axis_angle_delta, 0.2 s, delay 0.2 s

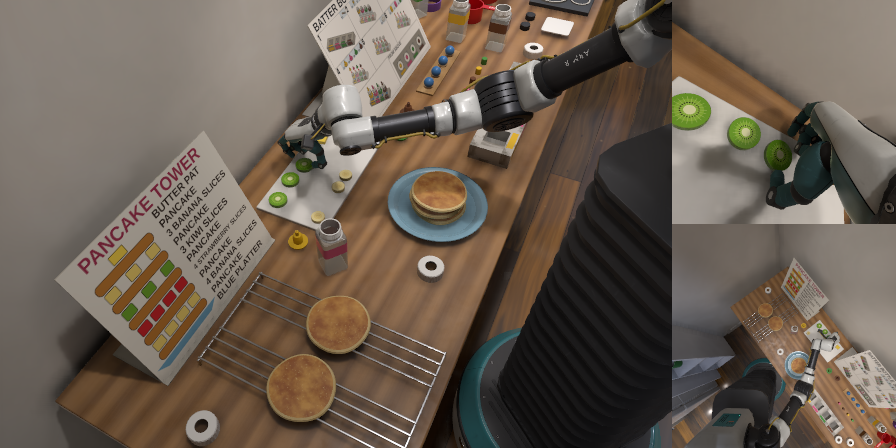R 490 -593 884, 0 0 -100, 56 -83 0, 32, tips 16 15 109, 15 79 110, 6 44 74, -10 40 66, -22 39 59. Base. Camera 749 278 1760, -22 -59 -77, -91 40 -4

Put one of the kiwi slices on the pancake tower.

position: -0.1 0.1 -1.6; rotation: -0.61 -0.74 -0.27 0.1; gripper: 2.6; thumb: 0.1 0.4 -0.2; index: 0.1 -0.5 -0.2; middle: 0.0 0.0 0.0; ring: 0.0 0.0 0.0; little: 0.1 0.0 -0.1
base: 0.0 0.0 0.0
